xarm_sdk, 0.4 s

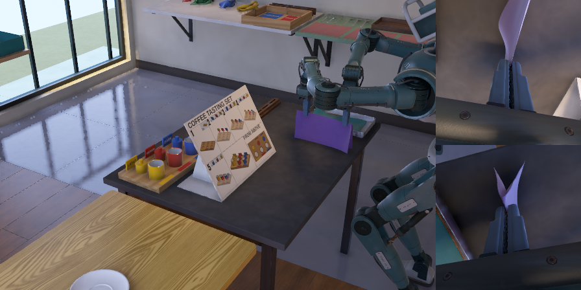R 296 168 125, 1 -1 -100, 0 100 -1, 2. L 468 161 126, -1 1 -100, 0 100 1, 2. Base. Camera -245 2008 1007, 47 -75 -47, -85 -53 0
right.set_servo_cartesian([296.5, 168.1, 125.2, -179.3, 0.3, 179.8])
right.set_gripper_position(16)
left.set_servo_cartesian([468.2, 161.4, 125.9, 179.5, -0.5, 180.0])
left.set_gripper_position(16)
base.move(0.0, 0.0, 0.0)

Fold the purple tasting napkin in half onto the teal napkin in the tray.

right.set_servo_cartesian([305.7, 134.3, 139.0, -179.5, -0.3, 179.8])
right.set_gripper_position(38)
left.set_servo_cartesian([477.4, 128.1, 140.3, 179.4, -0.5, 180.0])
left.set_gripper_position(38)
base.move(0.0, 0.1, 0.0)
